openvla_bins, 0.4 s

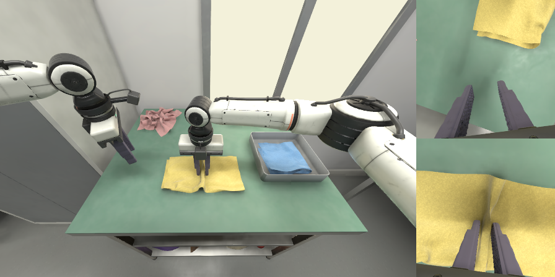R -20 122 519, 0 73 68, 100 1 -1, 20. L -255 51 456, 0 66 75, 45 67 -59, 42. Base. Head 0 43. Camera 456, 0 -73 -68

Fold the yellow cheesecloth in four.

128 128 128 128 128 128 28 128 128 128 128 128 128 84 128 128 128 128 128
